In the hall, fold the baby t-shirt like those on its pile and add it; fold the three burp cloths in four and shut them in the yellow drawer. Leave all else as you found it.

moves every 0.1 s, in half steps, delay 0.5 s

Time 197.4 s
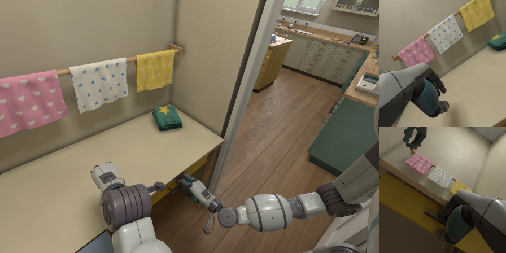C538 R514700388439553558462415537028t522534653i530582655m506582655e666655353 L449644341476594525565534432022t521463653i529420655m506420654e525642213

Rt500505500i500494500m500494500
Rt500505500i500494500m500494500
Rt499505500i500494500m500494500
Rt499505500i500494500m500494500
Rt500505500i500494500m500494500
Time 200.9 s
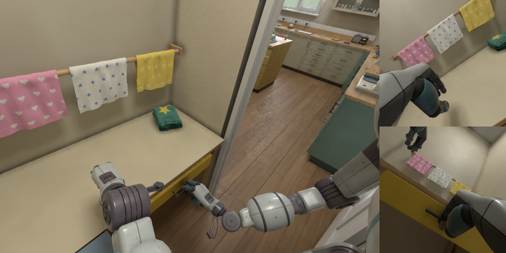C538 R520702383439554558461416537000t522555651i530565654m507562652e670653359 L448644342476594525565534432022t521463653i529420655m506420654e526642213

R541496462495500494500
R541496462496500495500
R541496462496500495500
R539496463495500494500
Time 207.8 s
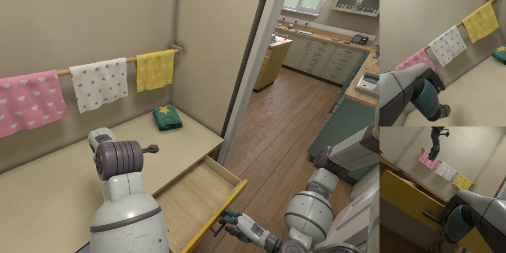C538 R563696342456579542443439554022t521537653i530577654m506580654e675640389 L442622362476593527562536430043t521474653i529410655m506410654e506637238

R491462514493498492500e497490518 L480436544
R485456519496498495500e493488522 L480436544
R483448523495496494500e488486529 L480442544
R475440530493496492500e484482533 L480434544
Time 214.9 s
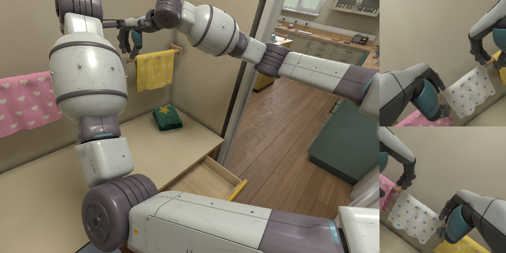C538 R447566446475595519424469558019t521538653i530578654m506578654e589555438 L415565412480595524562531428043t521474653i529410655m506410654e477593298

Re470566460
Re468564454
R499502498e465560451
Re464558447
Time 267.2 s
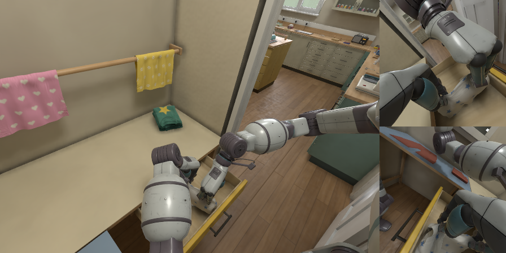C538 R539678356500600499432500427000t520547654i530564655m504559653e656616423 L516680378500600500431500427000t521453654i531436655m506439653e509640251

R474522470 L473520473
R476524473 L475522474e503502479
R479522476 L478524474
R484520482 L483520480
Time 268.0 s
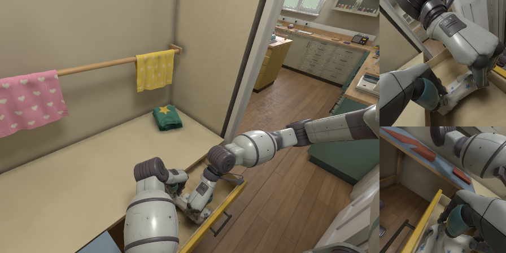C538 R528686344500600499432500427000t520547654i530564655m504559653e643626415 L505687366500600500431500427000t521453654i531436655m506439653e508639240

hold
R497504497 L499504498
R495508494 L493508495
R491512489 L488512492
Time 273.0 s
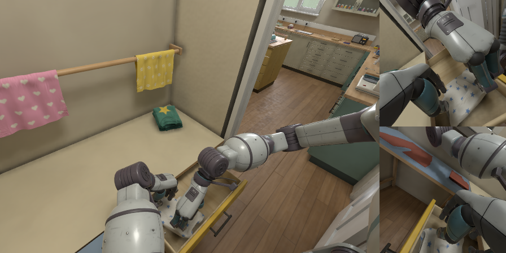C538 R519675336500600500432500427022t521537653i529580654m506579654e633627413 L495677357500600500431500427022t521463653i530421654m506420655e501633233

R511494509 L507492508
hold
hold
hold
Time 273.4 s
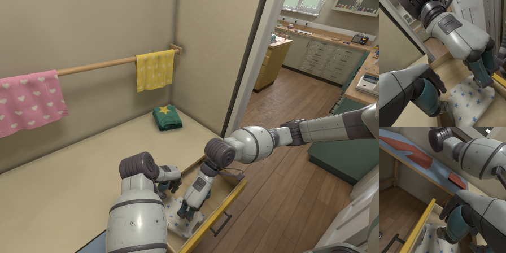C538 R525670342500600500432500427022t521537653i529580654m506579654e639623417 L498671361500600500431500427022t521463653i530421654m506420655e500633237

R507502508t500502500i500498500m500498500
R516502518t500504500i500496500m500496500
R528502529i500496500m500496500
R534504536t500504500i501496500m500496500
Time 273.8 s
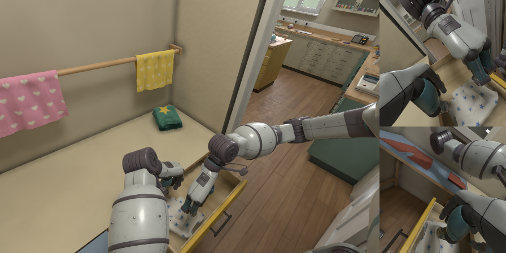C538 R527668344500600500432500427022t521537653i529580654m506579654e641623418 L500669362500600500431500427022t521463653i530421654m506420655e500633238

R540508542t500504500i501496500m500496500
R544514547i500496500m500496500
R545518546t500504500i500495500m500496500
R544522544t500504500i500495500m500496500
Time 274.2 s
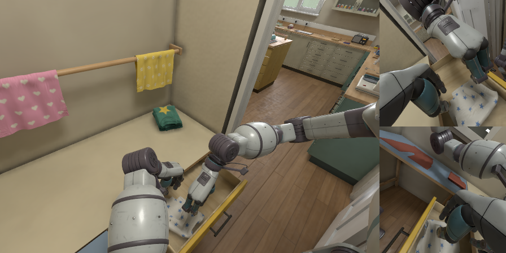C538 R529669346500600500432500427017t521539653i529577654m506577654e645621420 L500669362500600500431500427022t521463653i530421654m506420655e500633238

R540524539t500504500i500495500m500496500e547472514
R536528538t500504500i500495500m500495500e542474511
R533536535t500504500i500496500m500496500e539480505
R532546533t500504500
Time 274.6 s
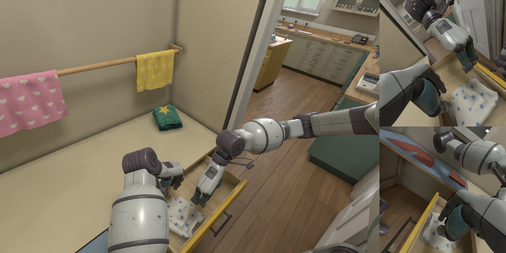C538 R538671355500600500432500427008t521543653i530572655m506572654e656615424 L500669362500600500431500427022t521463653i530421654m506420655e500633238

R529556527t500504499i500496499
R523558520t501515494i499488495m500495497
R515554508t502520492i499485494m500493497
R511546501t501512496i499491497m500497499
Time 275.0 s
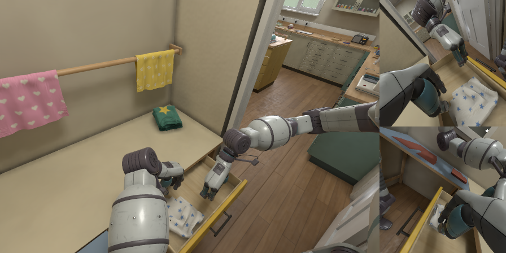C538 R546676363500600500432500427000t522548653i530566655m506566654e666610426 L500669362500600500431500427022t521463653i530421654m506420655e500633238

R507536496t501503499i500497499m500501501
R507526496t501500500i500499499m500502501
R506512495
R506504495t500501499
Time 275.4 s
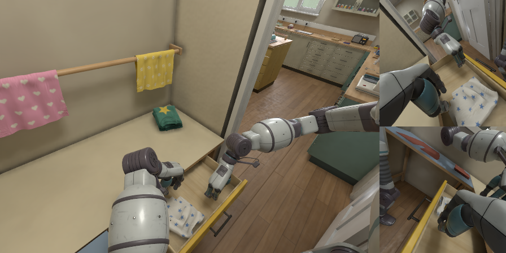C538 R551688368500600499432500427000t521552652i530564654m506563653e671610425 L500669362500600500431500427022t521463653i530421654m506420655e500633238

R508500491
R511500488
R514500485
R515500487
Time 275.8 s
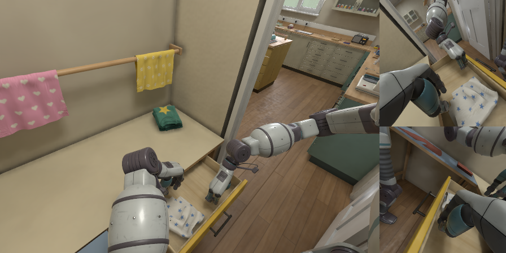C538 R553694368500600499432500427000t521551653i530565655m506563654e671612423 L500669362500600500431500427022t521463653i530421654m506420655e500633238

R518500484500500500500
R520500483
R517500486
R514500488t501502500
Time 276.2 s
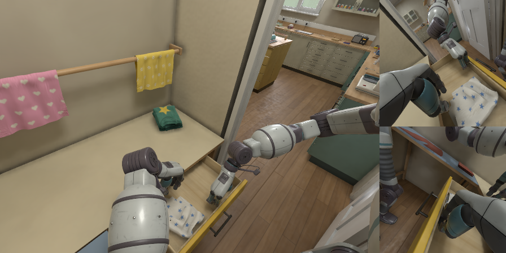C538 R555695366500600500432500427000t521550652i530565654m506563654e673612423 L500669362500600500431500427022t521463653i530421654m506420655e500633238

hold
hold
hold
R508500493
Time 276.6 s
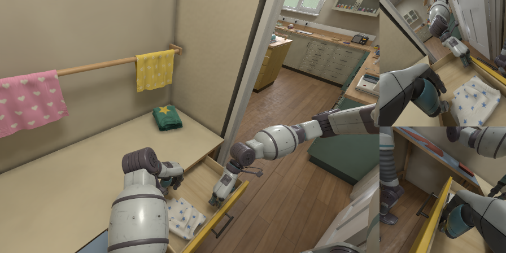C538 R557695364500600500431500427000t520550652i530565654m506563654e675612422 L500669362500600500431500427022t521463653i530421654m506420655e500633238

R511500491
R514500485i500497500
R515500484
R518500484i500497499
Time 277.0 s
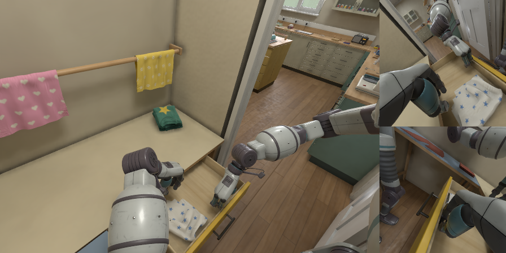C538 R558695363500600500431500427000t521550653i530565654m506564654e675612422 L500669362500600500431500427022t521463653i530421654m506420655e500633238

R517500486t501502500i500496499
R515500487
R512500489i500496499
R510500494t501503499i500496498
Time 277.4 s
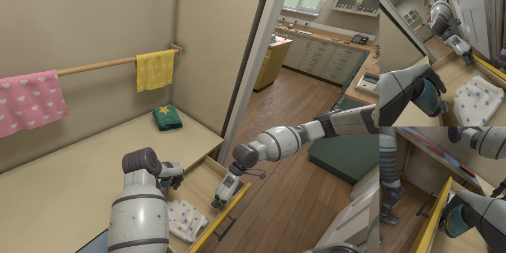C538 R559695361500600500431500427000t521550653i530566655m506564654e676612421 L499669362500600500431500427022t521463653i530421654m506420655e500633238

hold
hold
hold
R505494496500498503500 L503500500502500499500t500499500i500501500m500502500
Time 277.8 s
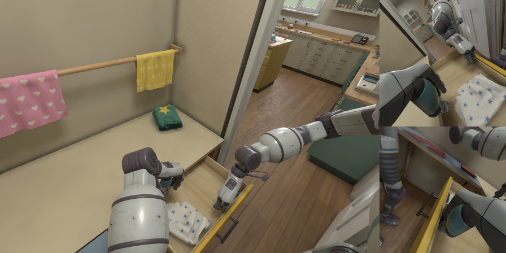C538 R561694360500600500431500428000t521551653i530566656m506564654e678612421 L499669362500600500431500427022t521463653i530421654m506420655e500633238

R498488501498498504500t501499500i500500499m500503500 L504500502504500499500t500498500m500501500
R492478509497498508500t501493501i500507500m500509501 L504502502507500499500t501490498i500506499m500504499
R485472519495500510500t501489500i500511500m500513500 L506504500509500498500t500499500i500499500m500501500e518512490
R478472527495500512500t500490500i500510500m500510500 L507510502512498495500t501494498i500504499m500503499
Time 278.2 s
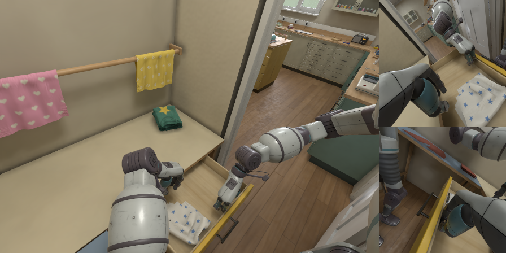C538 R561694360500600500431500428000t521551653i530565655m506564654e678612421 L499669362500600500431500427022t521463653i530421654m506420655e500633238

R473478527493500514500i500506500 L507514505514498495500t500504501i500499501m500499500
R469486522495502518500 L505518503514500495500
R465494515496504520500 L507522505514500495500
R463496506496504522500 L508526503516498494500
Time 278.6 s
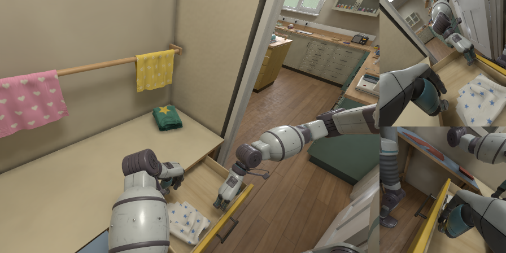C538 R560690362495600497431495427006t522545653i530571654m506572654e679609422 L500670363501600505431504427013t522457652i530424654m506423654e502634237

R458496497496504522500 L507526502517498495500
R454498490496504522500 L504530502517498495500
R450498485496504522500 L503530503517498495500
R450500485496504522500 L504534502516498494500
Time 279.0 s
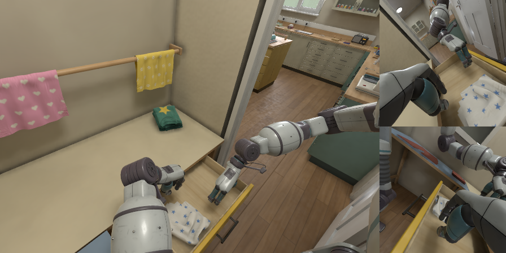C538 R553687366483598493432484429017t521539653i530577654m506577654e680608423 L502673364505599515432514428017t522461653i530423655m506422654e507637233

R450502485496504522500 L503534500516498494500
R451502487496504522500 L501536502514498495500
R454504493494504521500 L501538502511500498500m500501500
R451516498496502514500 L497542505507500499500
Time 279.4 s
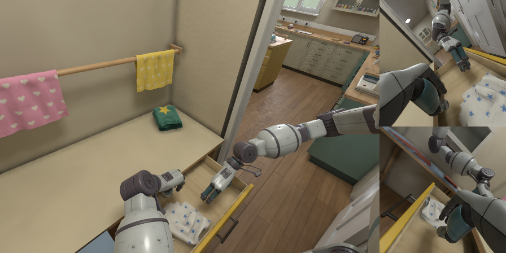C538 R542686364468594491434470431017t521539653i530577654m506577654e678612421 L503679365508596527434526429018t522461653i530423655m506422654e513640229

R447530504 L494548508
R456540504 L494548505
R470546505e468524485 L494544502
R486544502e481520485 L498536501
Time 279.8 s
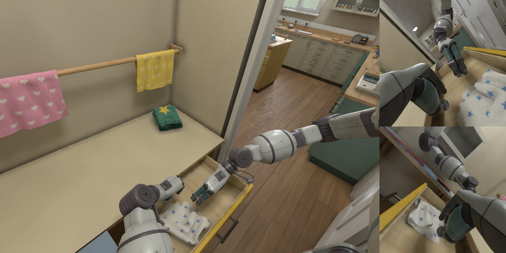C538 R531686361453588488438458434017t521539653i530577654m506577654e674617418 L504687366511592537436535432018t522461653i530423655m506422654e519643228

R496538501 L503528500
R502530499 L503520500
R501522502 L502516499
R500510500 L499510498
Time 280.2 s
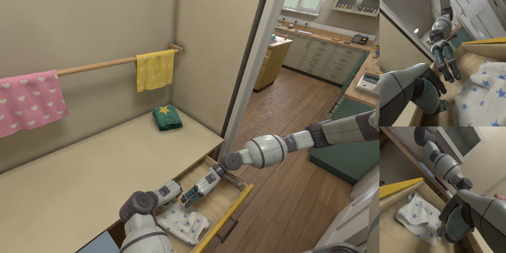C538 R522694362451586487439456435017t521539653i530577654m506577654e666624414 L502696367512592538436536432018t522461653i530423655m506423654e521645230

R502506499
Rt501498501 L500504500t499501500
hold
Rt502497501
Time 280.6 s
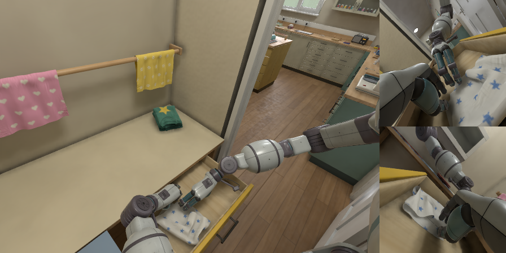C538 R521700362451586487439455435017t521540653i530577654m506577654e665627411 L503701367512592538436536432017t522461653i530423655m506423654e523646232

Rt502496501 L503502503t500503501
L505502506
Rt502495501 L509502511
Rt502495502 L512504514
Rt503494502 L513504515t501502501
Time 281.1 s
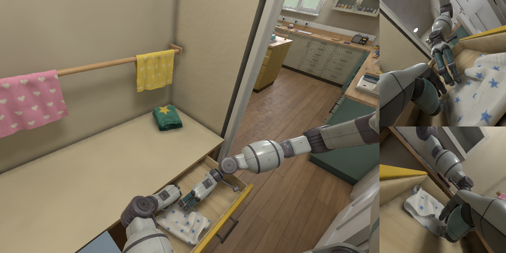C538 R521700362451586488439456434015t520541653i530577654m506577654e665627411 L503702367511592538436536432016t521460653i530423655m506423654e523646231

L514504517
L513504518
Rt503493501 L513504518
L514504517
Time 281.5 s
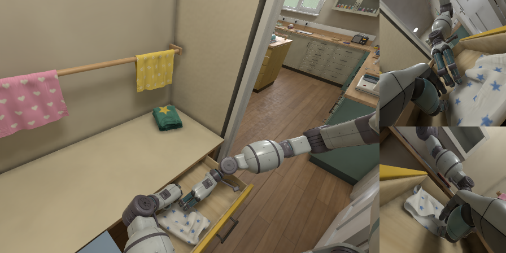C538 R521700362451586488439456434016t520541653i530577654m506577654e665627411 L504701369511592537436536432017t520461653i530423655m506423654e523646232

Rt503493502 L513504515t502503500
Rt503493502 L511504512
Rt504492502 L508504509
hold
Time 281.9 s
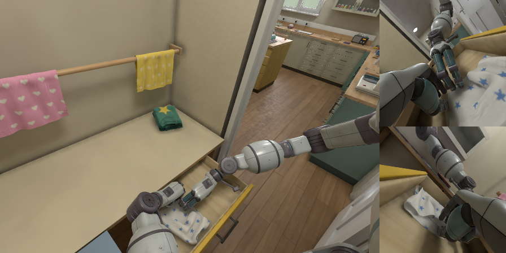C538 R521700362451586488439456434016t521541653i530577654m506577654e665627411 L507701372511592537436535432017t520461653i530423655m506423654e524647235

Lt502502501
hold
Rt503492502
Rt503491502 Lt502502501
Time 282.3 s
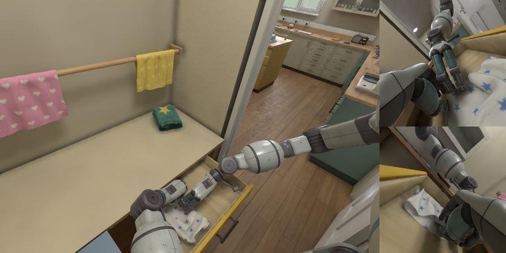C538 R521700362451586488439456434016t521540653i530577654m506577654e665627411 L509701374511592537436535432018t521462653i530423655m506423654e525647236

L500496503
L500486503
Rt504491502 L498474501t502501500
L496462498t500499499
L493456495497498500500t499498499
Rt503490502 L491456489493498501500
L486456478489498502500t499499500
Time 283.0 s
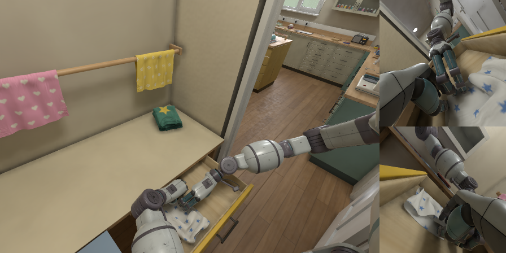C538 R521700362451586488439456434017t521540653i530577654m506577654e665627411 L510701374511592537436536432019t522463654i530423655m506423654e524647236

R502508499 L479458467486496502500
R498508501 L473460460486496502500
R495508504 L472462458486496502500
R491508508 L473460463486496502500
